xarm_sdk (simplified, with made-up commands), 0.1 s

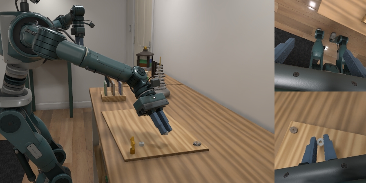R 410 -692 64, 22 -67 -71, -95 -32 1, 16. L 309 170 250, 0 0 -100, 0 -100 0, 110. Base. Camera 19 -1359 387, 39 89 -25, 92 -39 2
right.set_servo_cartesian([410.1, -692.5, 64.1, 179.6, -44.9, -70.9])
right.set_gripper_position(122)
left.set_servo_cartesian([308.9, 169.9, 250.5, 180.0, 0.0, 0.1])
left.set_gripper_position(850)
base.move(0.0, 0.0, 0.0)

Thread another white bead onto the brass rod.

right.set_servo_cartesian([432.4, -649.4, 81.1, 179.6, -44.9, -64.4])
right.set_gripper_position(4)
left.set_servo_cartesian([309.0, 169.9, 250.3, 179.9, 0.0, 0.1])
base.move(0.0, -0.1, 0.0)
